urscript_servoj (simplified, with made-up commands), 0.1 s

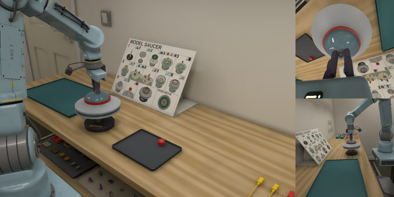R joints -60 19 -48 115 1 62 1, 445 147 158, 0 0 -100, 26 97 0, 17. Torso joints 430. Base. Camera -133 -666 552, 67 62 -41, 68 -74 0
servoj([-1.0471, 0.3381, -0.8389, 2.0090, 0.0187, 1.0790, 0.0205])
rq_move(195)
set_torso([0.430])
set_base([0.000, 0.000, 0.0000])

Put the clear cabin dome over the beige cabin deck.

rq_move(160)
